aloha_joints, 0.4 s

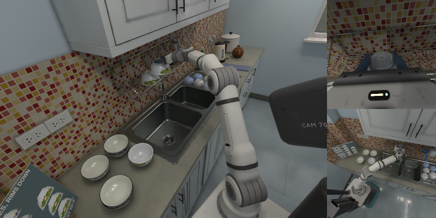R joints 30 33 65 76 42 95, 809 -266 1255, 94 21 -26, 21 -98 0, 66. Torso joints 446. Base. Camera -4 398 1630, 63 -50 -59, -67 -74 -8
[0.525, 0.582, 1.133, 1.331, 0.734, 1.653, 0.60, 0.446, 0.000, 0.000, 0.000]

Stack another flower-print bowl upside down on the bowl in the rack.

[0.433, 0.763, 0.895, 1.265, 0.671, 1.755, 0.49, 0.446, 0.000, 0.000, 0.000]
